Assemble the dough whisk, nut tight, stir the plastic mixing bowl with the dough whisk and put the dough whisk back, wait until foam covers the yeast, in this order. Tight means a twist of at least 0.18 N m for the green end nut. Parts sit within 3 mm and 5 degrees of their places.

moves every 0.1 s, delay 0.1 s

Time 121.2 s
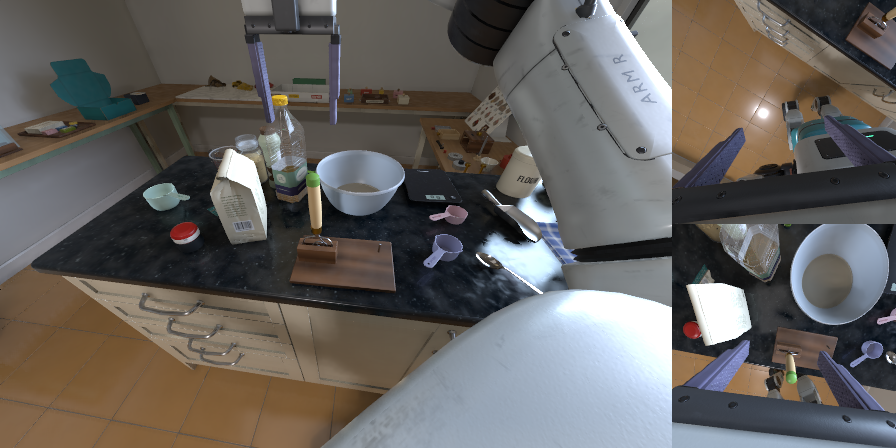C542 R484535358500600500600500493110e540494314 L441511238500600500584500554128e401480186 E468542

hold
hold
hold
hold
hold
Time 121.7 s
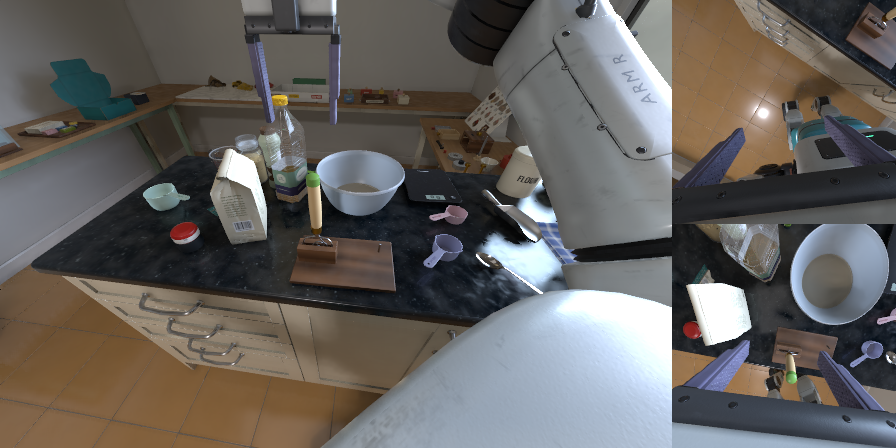C542 R484535358500600500600500493110e540494314 L441511238500600500584500554128e401480186 E468542

hold
hold
hold
hold
hold
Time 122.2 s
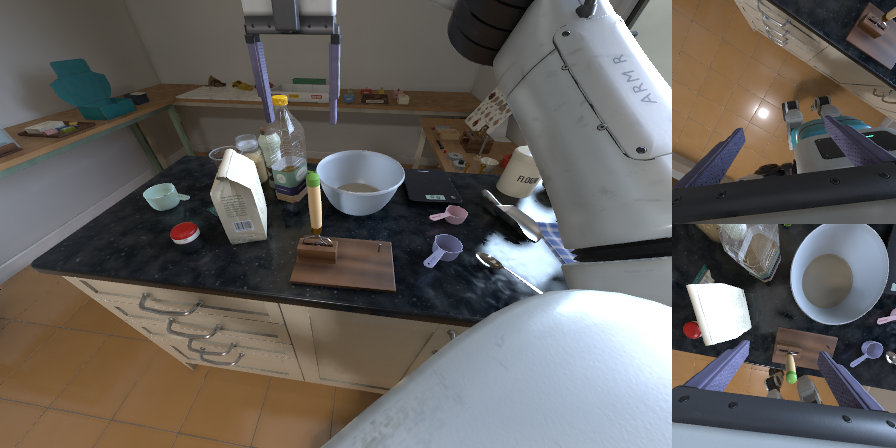C542 R484535358500600500600500493110e540494314 L441511238500600500584500554128e401480186 E468542

hold
hold
hold
hold
hold
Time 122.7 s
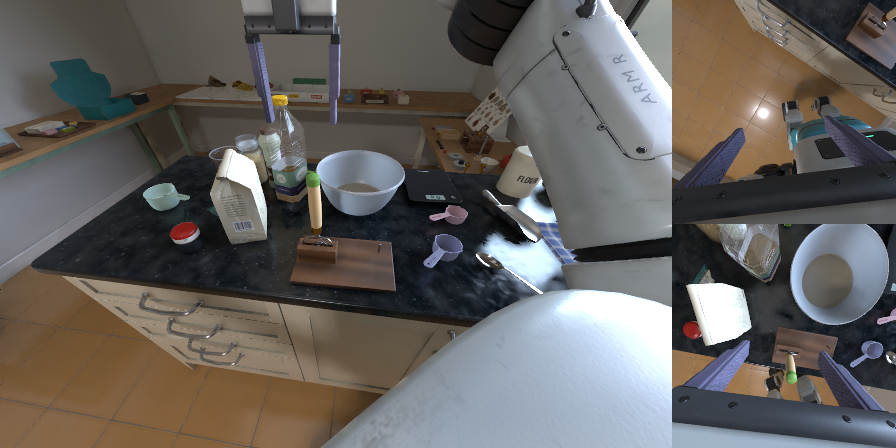C542 R484535358500600500600500493110e540494314 L441511238500600500584500554128e401480186 E468542

hold
hold
hold
hold
hold
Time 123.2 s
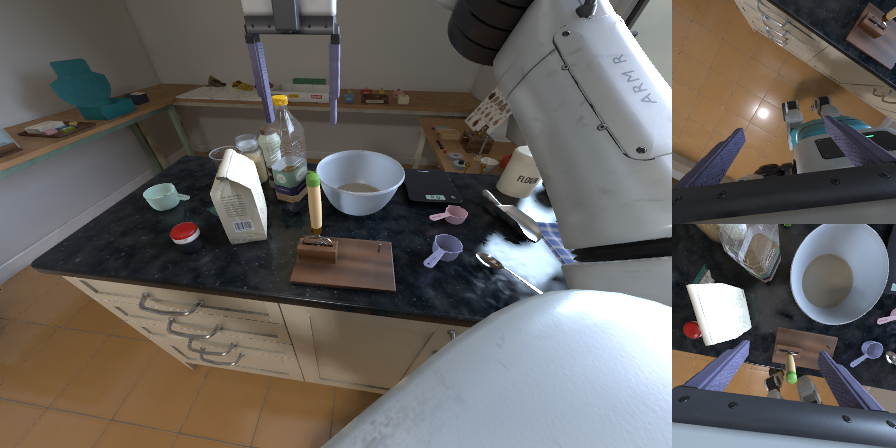C542 R484535358500600500600500493110e540494314 L441511238500600500584500554128e401480186 E468542

hold
hold
hold
hold
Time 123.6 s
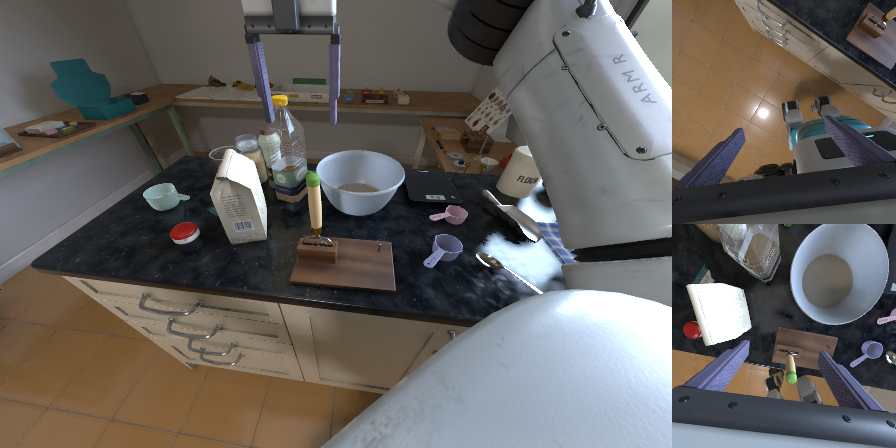C542 R484535358500600500600500493110e540494314 L441511238500600500584500554128e401480186 E468542

hold
hold
hold
hold
hold
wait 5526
done
